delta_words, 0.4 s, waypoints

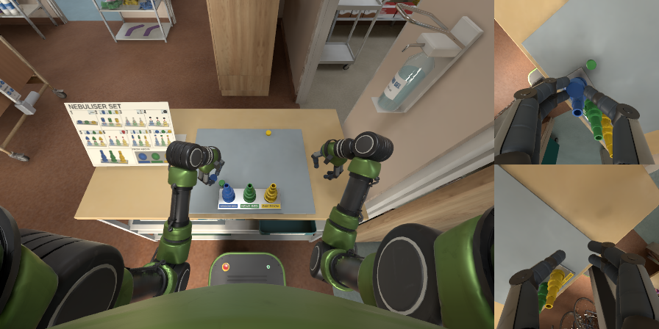R 288 660 354, 0 100 0, 70 0 -72, 33, tips 0 -25 146, 12 25 147, -12 25 147. L -128 675 333, -2 100 -3, 62 4 78, 19, tips 0 18 145, 12 -18 146, -12 -17 146. Base. Head 0 60. Camera 1652, 0 87 50, 100 0 0

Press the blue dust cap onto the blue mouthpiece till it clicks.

R right 0 close 1t500500500i500500500m500499500 L right 49 up 9 near 29 tipnear 1 cw 3 close 15t500489496i500509497m500510497 B500500500 E500500
